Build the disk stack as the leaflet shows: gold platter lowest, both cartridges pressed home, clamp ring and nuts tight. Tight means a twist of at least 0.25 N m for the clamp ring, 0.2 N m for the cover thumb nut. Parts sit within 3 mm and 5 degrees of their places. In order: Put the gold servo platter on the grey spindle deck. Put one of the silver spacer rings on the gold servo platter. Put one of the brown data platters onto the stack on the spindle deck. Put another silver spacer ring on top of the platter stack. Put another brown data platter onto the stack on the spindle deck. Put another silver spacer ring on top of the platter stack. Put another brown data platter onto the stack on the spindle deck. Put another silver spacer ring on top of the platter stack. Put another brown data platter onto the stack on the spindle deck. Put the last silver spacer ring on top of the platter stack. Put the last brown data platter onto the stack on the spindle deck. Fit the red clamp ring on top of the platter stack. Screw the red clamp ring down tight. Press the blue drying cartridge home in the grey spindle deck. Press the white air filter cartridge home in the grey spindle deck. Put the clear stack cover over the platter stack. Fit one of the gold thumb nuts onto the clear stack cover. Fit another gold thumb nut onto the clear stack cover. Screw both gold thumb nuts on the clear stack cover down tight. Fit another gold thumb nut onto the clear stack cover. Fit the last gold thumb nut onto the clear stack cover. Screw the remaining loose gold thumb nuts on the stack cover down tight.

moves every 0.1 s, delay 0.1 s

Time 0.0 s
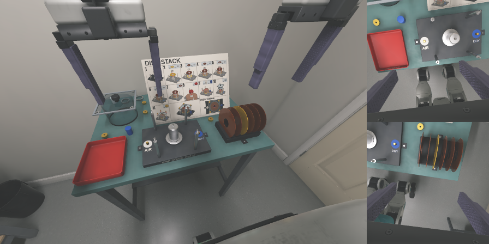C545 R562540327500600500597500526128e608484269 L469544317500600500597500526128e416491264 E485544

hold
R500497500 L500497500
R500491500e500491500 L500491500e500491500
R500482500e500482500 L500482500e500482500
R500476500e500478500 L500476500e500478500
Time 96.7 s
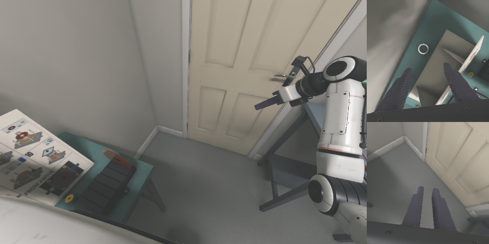C545 R587588362478582553592500539018e588579269 L341553305500600499596500528065e384486244 E515545

hold
hold
hold
L498506500e495506497
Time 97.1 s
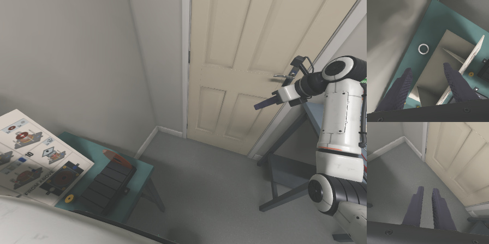C545 R587588363478582553592500539018e588579269 L340553305500600500596500528065e384486244 E515545

L494513498500499500500e488513494
L490525496e482521491
L488537496500499500500e483522493
L491549498e487519496
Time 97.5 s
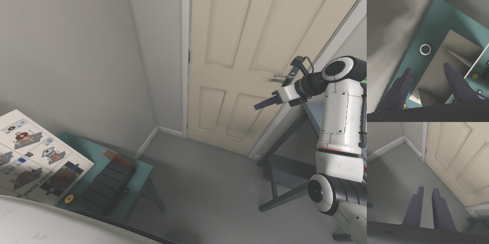C545 R587588363478582553592500539018e588579269 L337561304500600500596500529065e380491242 E515545

L495556499e489517499
L499559499e490517501
L500559500e490517504
L500558500e490518507
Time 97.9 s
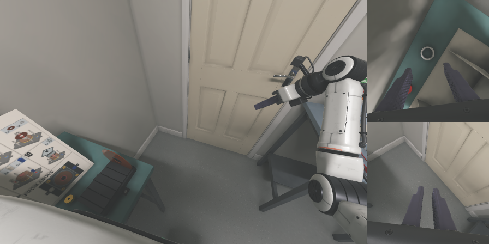C545 R587588363478582553592500539018e588579269 L335588303500600500596500529065e373501242 E515545

L500557500e491519509
L500552500
L500546500
L500540499
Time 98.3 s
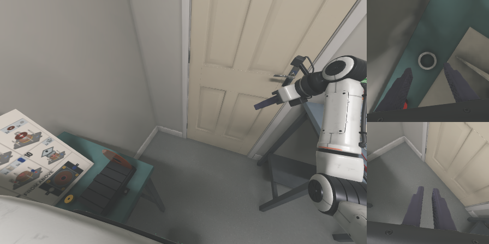C545 R587588363478582553592500539018e588579269 L335611303500600500596500529065e369510246 E515545

L499534500
L499525500
L500516500
L500507500
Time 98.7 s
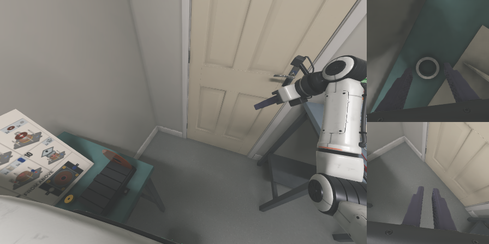C545 R587588363478582553592500539018e588579269 L335623303500600500596500529065e368515248 E515545

L500502500
hold
hold
L500503500
L499507499
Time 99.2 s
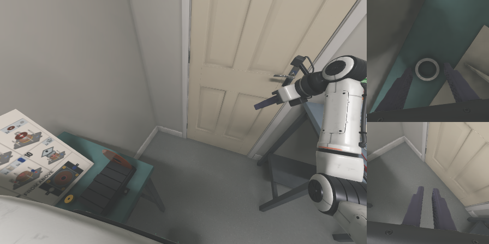C545 R587588363478582553592500539018e588579269 L335624303500600500596500529065e367516249 E515545

L499509499
L500509500500500500476
hold
hold
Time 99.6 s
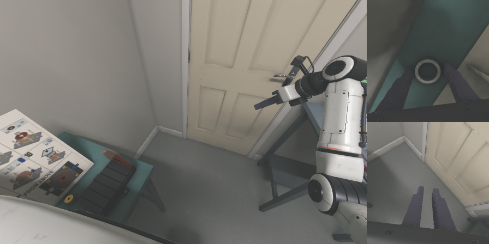C545 R587588363478582553592500539018e588579269 L335628303500600500596500529065e367518250 E515545

hold
L500500500
hold
hold
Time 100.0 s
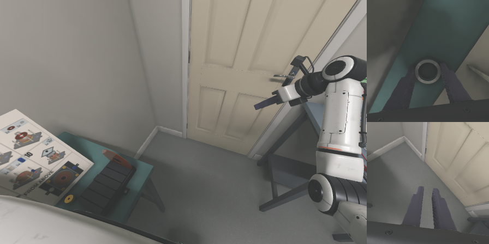C545 R587588363478582553592500539018e588579269 L335627303500600500596500529051e367517250 E515545

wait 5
L500499500
L500494500
L500487500
L500474500
L500462500
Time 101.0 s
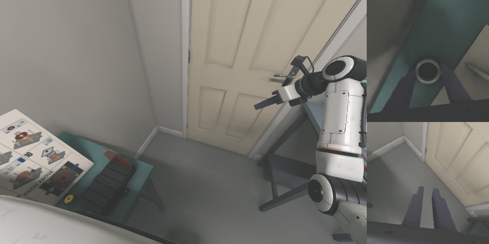C545 R587588363478582553592500538018e588579269 L335621303500600500596500529051e368514248 E515545

L500451500
L501445500e509475489
L500442500
L500442500
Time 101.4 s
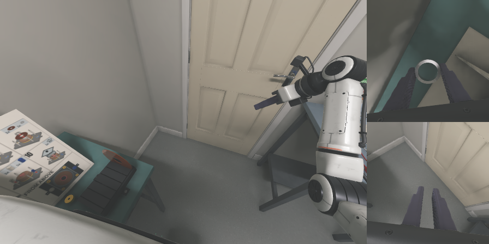C545 R587588363478582553592500538018e588579269 L335598303500600500596500529051e371504243 E515545

L500443501
L500443500e510483496
L501443500e511482499
L503444499e511483500
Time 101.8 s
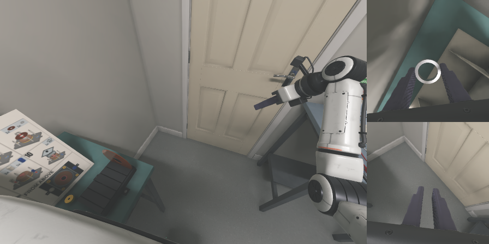C545 R587588363478582553592500538018e588579269 L335576303500600500596500529051e375498240 E515545

L505450498
L507458498
L506471498
L505483498
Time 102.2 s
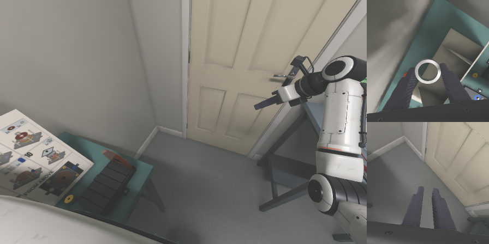C545 R587588363478582553592500538018e588579269 L338554302500600500596500529051e379491240 E515545

L502493499
hold
hold
hold
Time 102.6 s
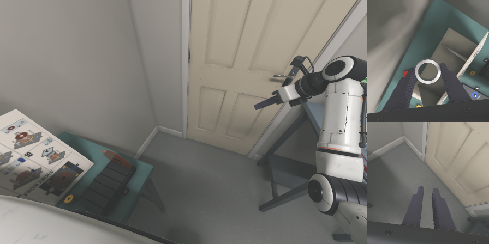C545 R587588363478582553592500539018e588579269 L339553302500600500596500529051e380491239 E515545

L500500500
hold
L500500499
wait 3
B498500503
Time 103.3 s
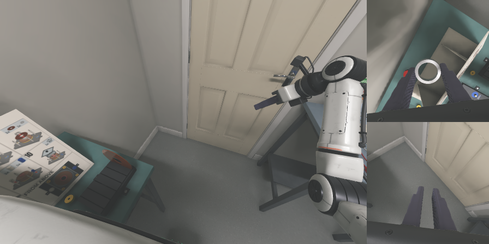C545 R587588363478582553592500539018e588579269 L339553302500600500596500529051e380491239 E515545

B492500510
B484500521
R498498499 L498500498 B476499533
L498500497 B468499543
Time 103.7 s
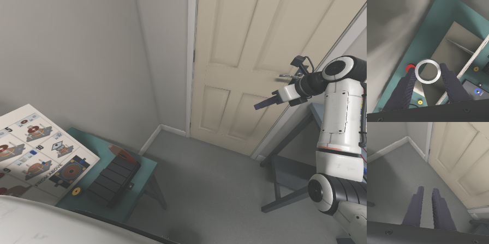C545 R586588363478582553592500539018e588579269 L338553302500600500596500529051e380490239 E515545

B462498552
R499499499 B456498560
B451497566
R499499500 L499499498500499500500 B447496572
